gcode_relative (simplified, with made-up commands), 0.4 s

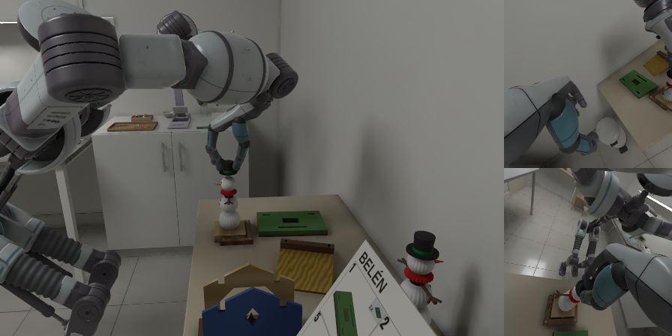R 608 -283 211, -1 0 -100, -91 42 1, 21, tips 22 37 153, 33 79 154, 8 79 154. L 587 23 323, 0 1 -100, -99 12 0, 41, tips 22 -16 147, 22 -101 148, 9 -54 93. Base. Camera 549 -1213 522, 12 94 -33, 99 -13 -1

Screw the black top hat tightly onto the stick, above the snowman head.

T1 G91 G1 X-0.1 Y-0.1 Z-8.9 A0.0 B0.0 C0.0 S6.5
T2 G91 G1 X0.0 Y0.0 Z0.0 A0.0 B0.0 C0.0 S41.2
